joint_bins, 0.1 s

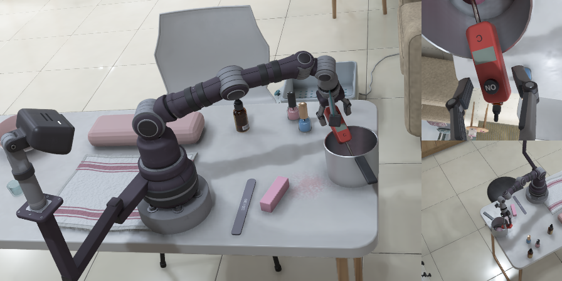R joints -22 68 34 34 19 70 65, 306 264 126, -9 43 -90, -79 -58 -20, 48. Camera 712 -852 908, -46 69 -56, 88 44 -19

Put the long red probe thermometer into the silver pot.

131 125 128 129 128 131 127 244
